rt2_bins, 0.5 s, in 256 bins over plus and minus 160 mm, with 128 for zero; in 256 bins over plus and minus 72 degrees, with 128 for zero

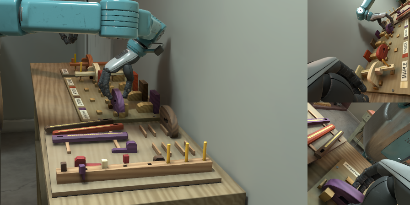R 407 -320 64, 1 0 -100, -86 52 -1, 30, tips 14 24 124, 24 69 125, 7 69 125. L 598 180 144, 7 -25 -96, -25 93 -26, 5, tips 15 -37 124, 21 -56 125, 4 -57 125. Base. Camera -463 -1272 424, 71 65 -28, 69 -73 4

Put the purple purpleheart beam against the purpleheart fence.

0 128 133 150 129 129 122 174 128 128 128 128 128 128 128 128 128 128 128 128 128 128 128 241 128 128 128 128 128 128 128 128 128 128 128 128
